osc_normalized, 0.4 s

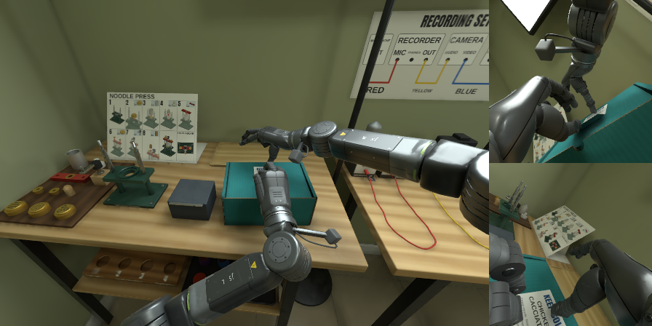R 672 34 158, 27 48 -83, 42 72 55, 96, tips 16 -6 124, 23 104 125, 6 106 125, -10 40 66, -21 39 60. L 550 -12 151, 85 22 -49, -49 -4 -87, 20, tips 15 -29 124, 24 -64 125, 6 -64 125, -10 -40 66, -21 -39 60. Base. Head 6 29. Camera 125 8 492, 82 9 -56, 11 -99 -1

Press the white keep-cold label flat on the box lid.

[0.000, 0.002, 0.000, 0.000, 0.000, 0.000, -1.00, 0.000, 0.000, 0.000, 0.000, 0.000, 0.000, 0.000, 0.000, 0.000, 0.000, 0.000, 0.000, 0.000, 0.000, 0.000, -0.211, 0.253, 0.145, 0.000, 0.000, 0.000, -0.41, 0.000, 0.144, 0.001, 0.000, -0.141, 0.000, 0.000, -0.137, 0.000, 0.000, 0.000, 0.000, 0.000, 0.000, 0.000, 0.000, 0.000, 0.000, 0.000, 0.000]
